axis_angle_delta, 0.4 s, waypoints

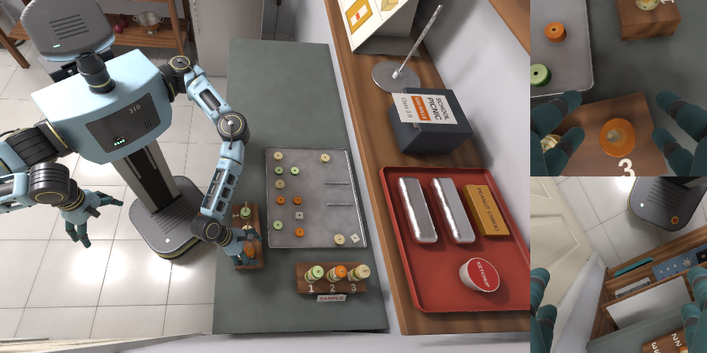R 302 -221 273, 0 0 -100, -39 92 0, 112, tips 19 -66 131, 19 66 131, -19 66 131, -19 -66 131. L 621 77 100, 49 41 -77, 64 -77 0, 62, tips 19 39 132, 19 -39 131, -19 -39 131, -19 39 131. Base. Camera 765 -105 1027, -31 38 -87, 68 73 8

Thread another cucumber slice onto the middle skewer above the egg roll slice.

right rotation: -0.87 0.49 -0.03 0.1; index: 0.0 0.0 0.0; middle: 0.0 0.0 0.0; ring: 0.0 0.0 0.0
left position: -2.4 -0.1 10.8; rotation: 0.79 0.02 0.61 0.3; gripper: 6.2; thumb: 0.0 -0.1 -0.1; index: 0.0 0.0 0.0; middle: 0.0 0.0 0.0; ring: 0.0 0.0 0.0
base: 0.0 0.0 0.0
